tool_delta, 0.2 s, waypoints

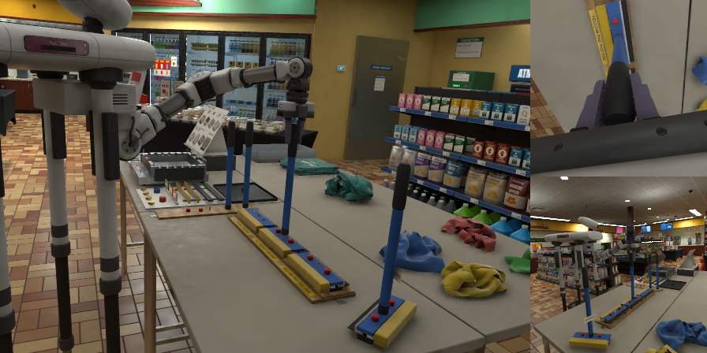R 104 201 1347, -1 100 0, 90 1 44, 29. Base. Camera 583, 2 24 97, 100 -6 0

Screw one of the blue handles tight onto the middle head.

R500500505500500500471 B500500500
